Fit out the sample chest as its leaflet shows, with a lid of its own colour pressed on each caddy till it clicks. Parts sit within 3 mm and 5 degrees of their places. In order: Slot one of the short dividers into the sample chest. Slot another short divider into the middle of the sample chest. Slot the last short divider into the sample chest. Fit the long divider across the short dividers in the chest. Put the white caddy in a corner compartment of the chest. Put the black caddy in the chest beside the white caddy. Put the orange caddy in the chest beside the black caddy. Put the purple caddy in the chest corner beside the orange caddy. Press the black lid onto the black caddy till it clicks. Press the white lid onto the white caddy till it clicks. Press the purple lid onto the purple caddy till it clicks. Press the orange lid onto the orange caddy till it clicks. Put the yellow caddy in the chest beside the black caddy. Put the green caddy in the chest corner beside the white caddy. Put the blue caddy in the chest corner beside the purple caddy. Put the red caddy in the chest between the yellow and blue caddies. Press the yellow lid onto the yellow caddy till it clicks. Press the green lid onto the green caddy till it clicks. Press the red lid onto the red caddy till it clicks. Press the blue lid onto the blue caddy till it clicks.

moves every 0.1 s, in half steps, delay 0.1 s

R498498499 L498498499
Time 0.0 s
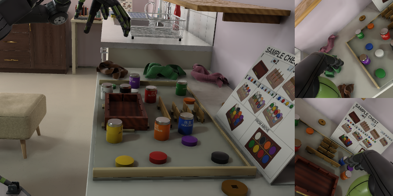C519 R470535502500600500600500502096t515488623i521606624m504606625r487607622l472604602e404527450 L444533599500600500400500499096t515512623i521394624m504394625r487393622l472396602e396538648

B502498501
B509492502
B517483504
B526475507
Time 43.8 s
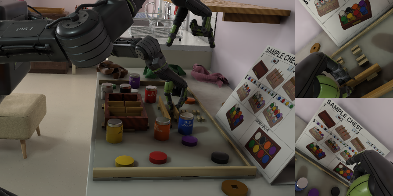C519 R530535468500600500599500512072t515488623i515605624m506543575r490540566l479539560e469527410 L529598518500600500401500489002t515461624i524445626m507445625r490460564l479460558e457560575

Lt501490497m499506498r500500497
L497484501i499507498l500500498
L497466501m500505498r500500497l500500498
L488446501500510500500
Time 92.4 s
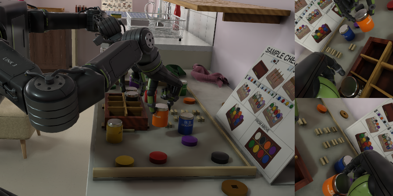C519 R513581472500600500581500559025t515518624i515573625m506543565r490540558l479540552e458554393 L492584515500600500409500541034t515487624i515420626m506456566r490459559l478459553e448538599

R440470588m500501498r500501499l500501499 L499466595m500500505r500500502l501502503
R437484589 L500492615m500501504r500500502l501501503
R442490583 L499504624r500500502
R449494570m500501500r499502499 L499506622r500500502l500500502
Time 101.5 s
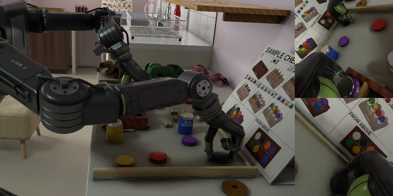C519 R553602441501600501596499528026t515519625i514577626m506544574r490541566l479540559e461558400 L495588488497600500408497540026t515482624i515427625m507455563r490458556l478459551e461537573

Rt501507498i502490498m500500498r500500498l500500499
Rt501512497i502486497m500500497r500500497l500500497
Rt501512498m500500497
Rm500500497r500500497
Rm500500497r500500497l501501498
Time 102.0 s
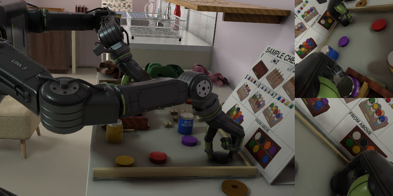C519 R553602441501600501596499528025t515520624i515576625m506544571r490540563l479540557e461558400 L495588488497600500408497540026t515482624i515427625m507455563r490458556l478459551e461537573

Rm500500497l501501498 Lt501491499i501509499r500499499l500499500
Rm500500497r500500497l501501498 Lt500497500i500503500r500499500l500499500
R496498500m500500497l500500498 L497496501t500501500i500499500r500501500l500501500
R496482503m500500497r500501497l500500498 Lt500503500i500497500r500501500l500501500
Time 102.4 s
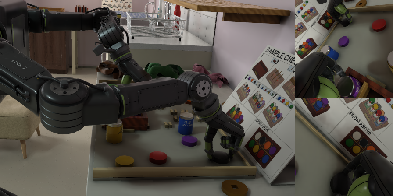C519 R553602441501600501596499528025t515520624i515576625m506544567r490541560l479541554e461558400 L495587488497600500408497540027t515483625i515427626m507455563r490457556l478458551e461537573

R495460504 L497494501t500505500i500495500
R488432514497500501500i501488498m500500497r500501498l500501498 L499480502t500506500i500493500m500501505r500500503l501502502
R476418528 L498462508t500502500i500495500m500502507r500501504l501501505e497472505
R458424553 L498448533i500498500m500502508r500501508e489470528
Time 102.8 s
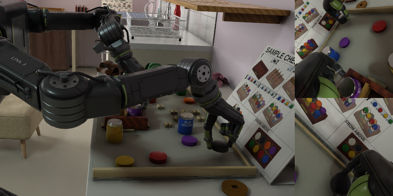C519 R551592443500600499596500528025t515520624i515575625m506544564r490541557l478541552e462555399 L495585488497600501408497540035t515488625i515420626m507456565r490459558l478460552e461536573

R441442573m500501499r500501499 L497448562t500503500i500496500m500500506l501500503e479478557
R432466586 L495472590m500499504l500500502e467492580
R426484592 L494496613m500499503r500500502l500500502e452506599
R423494593 L495510620500502500500e441514602
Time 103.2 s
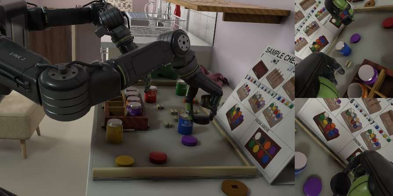C519 R540582456500600499596500528025t515520624i514575625m506545563r490542556l478541551e462551399 L495577500498600500408498540038t514490625i515417626m507457572r490460564l479461557e457531585

R423496593502500501500 L495512620r500500501l501500502e433514596
R424496591 L494514617501500498500e425512589
R425496589 L492514616e421512580
R424494591 L494510617
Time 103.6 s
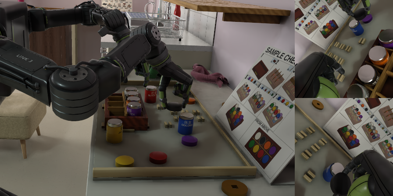C519 R521582479500600500596500528025t515520624i514575625m506545562r490542556l478541551e465553404 L494580529499600500409499541040t515491624i515416626m507457574r490460566l479461559e442534606

R424492591 L496510618
R425498589 L496514618500500500500
R426494588 L495512615
R430494580 L495518604501500498500
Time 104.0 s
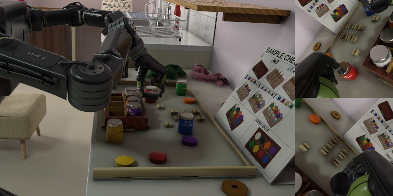C519 R505581499500600500596500528025t515520624i514575625m506545562r490542556l478542551e471553416 L493583556499600500409499541040t515491624i515416626m507457574r490460566l479461559e423537621

R438496569e513506573 L495524586e445504523
R455498551e508504557 L496532550
R470498534e507488533 L499532520
R485498515 L499522502
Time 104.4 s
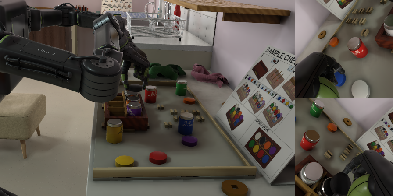C519 R494580513500600499596500528025t515520624i514575625m506545562r490542556l478542551e474553431 L493588571500600499409500541040t515491624i515416626m507457574r490460566l479461559e411539626

hold
hold
hold
hold
hold
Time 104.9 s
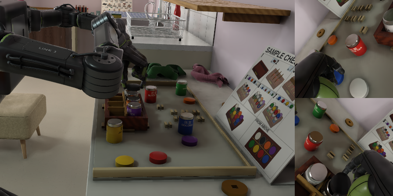C519 R492580515500600499596500528025t515520624i514575625m506545562r490542556l478542551e475552433 L493591571500600500409500541040t515491624i515416626m507457574r490460566l479461559e410539627

R499498497
R498498495 L498496495
hold
hold
R499498497 L499498497
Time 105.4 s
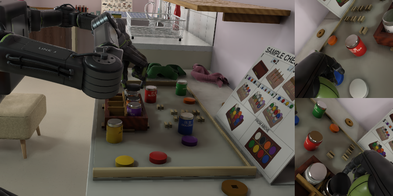C519 R492580514500600499596500528025t515520624i514575625m506545562r490542556l478542551e475552433 L493591571500600500409500541040t515491624i515416626m507457574r490460566l479461559e411539626

hold
R496504498501500498500 L497502496
R492514498 L494512494
R492520498501500498500 L492524494
R496520498 L492534494
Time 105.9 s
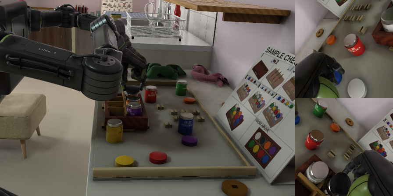C519 R491582514501600500596500528025t515520624i514575625m506545562r490542556l478542551e475553433 L492593570500600500409500541040t515491624i515416626m507457574r490460566l479461559e411540626

R498518499 L494536494
R498516499 L496530495
R499512497 L497518496t500496500i500504500
L498508499
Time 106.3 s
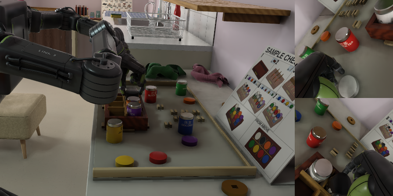C519 R491586515501600500596499528025t515520624i514575625m506545562r490542556l478541551e474555432 L492601570500600500409500541040t515491624i515416626m507457574r490460566l479461559e411542626

L498502499t500496500
Lt500496500i500505500
Li500505500
Lt500496500i500506500
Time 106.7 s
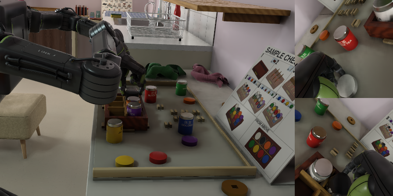C519 R491586515501600500596499528025t515520624i514575625m506545562r490542556l478542551e474555432 L491602570500600500409500541032t514486624i515422626m507457574r490460566l479461559e411543626

Lt500496500i500507500
Lt500496500i500507500
Lt501499500i501503500
Lt501494499i501506498m500500499r500500499
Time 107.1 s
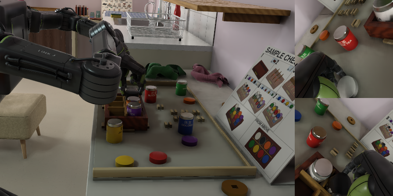C519 R491586515501600500596499528025t515520624i514575625m506545562r490542556l478542551e474555432 L491602570500600500409500541027t514484625i515427626m507457574r490460566l479461559e411543626

Lt501490498i501510497m500500497r500500497l500500497
Rt500506499i501494499 Lt501487498i501511497
R497504496t500501500i500499500 Lm500500497r500500497
Rt500498500i500502500 L499498497i501511498m500500497r500500497l501499498
